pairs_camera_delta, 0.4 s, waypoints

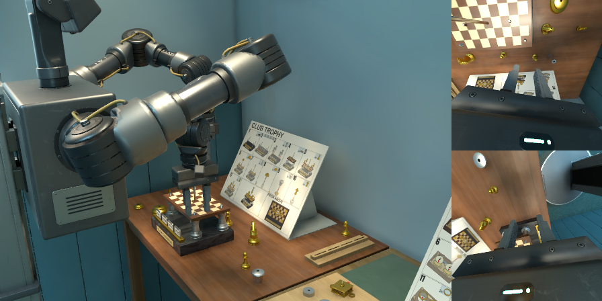R -73 152 1213, 5 95 30, -90 17 -40, 40. L -65 21 1513, 4 95 30, -22 -28 93, 31. Base. Camera 674, -4 -95 -30

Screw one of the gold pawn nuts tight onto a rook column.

R: position x=+0 y=+0 z=+0 rotation rx=-0.1 ry=+0.0 rz=+0.0 | L: position x=+18 y=+90 z=+79 rotation rx=-0.4 ry=-17.0 rz=-5.3 grip=+4 | base forward=+0 left=+0 turn_left=+0.0
